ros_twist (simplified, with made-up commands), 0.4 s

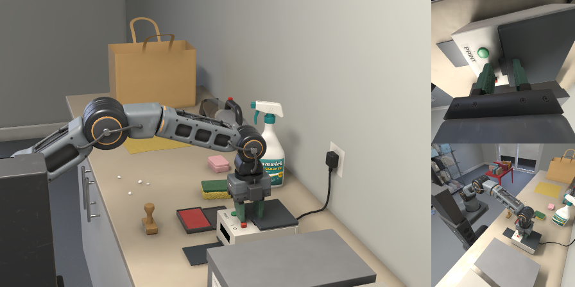R -4 -595 107, 0 -5 -100, 0 -100 5, 36. Camera -1271 -56 876, 87 -31 -39, -32 -95 3

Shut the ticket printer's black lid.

twist: {linear: {x: 0.000, y: 0.020, z: 0.094}, angular: {x: 0.01, y: 0.00, z: 0.00}}
gripper: {position: 0.076}
